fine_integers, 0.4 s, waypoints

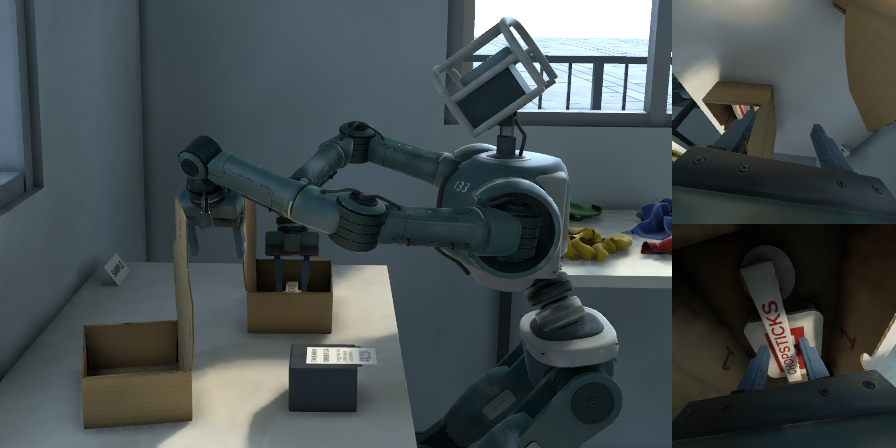R 455 -41 51, 0 34 -94, -100 -2 -1, 42. L 584 166 190, -8 -44 -89, 98 -18 0, 78. Base. Camera 370 2028 668, 0 -97 -22, -100 0 1
45479,-4096,5050,-20509,20057,3538,4160,58384,16565,19009,21514,17928,-5051,7792,0,0,0

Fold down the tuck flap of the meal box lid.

45491,-4738,11655,-20512,20062,3542,25,58384,16563,19006,21514,17928,-5050,7792,-1,22,-1
